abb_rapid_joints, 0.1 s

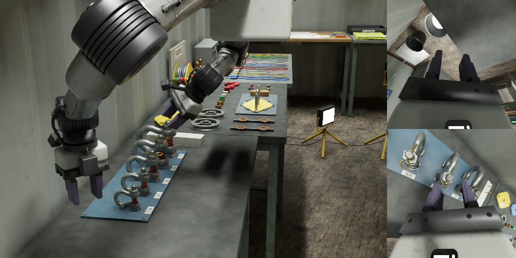R joints 13 47 -83 134 -25 -88 40, 259 -170 172, 67 -4 -74, 53 -68 51, 40. L joints 49 73 -93 120 55 -61 11, 316 366 170, 0 0 -100, -72 -70 1, 38. Torso joints 761. Base. Camera -77 1221 597, 18 -94 -31, -98 -18 -2
T_ROB_R: MoveAbsJ [12.5,46.8,-83.4,134.2,-24.8,-87.8,40.0], vmax, fine, tool0;
T_ROB_R: g_MoveTo 40.2;
T_ROB_L: MoveAbsJ [48.9,73.0,-93.2,120.0,55.4,-61.0,10.6], vmax, fine, tool0;
T_ROB_L: g_MoveTo 38.5;
Set_torso [761.0];
Set_base [0.0,0.0,0.0];

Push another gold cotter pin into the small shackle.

T_ROB_R: MoveAbsJ [18.8,57.2,-89.6,135.1,-25.5,-81.8,19.2], vmax, fine, tool0;
T_ROB_L: MoveAbsJ [48.8,73.0,-93.2,120.0,55.4,-61.0,10.7], vmax, fine, tool0;
Set_base [0.0,0.1,0.0];
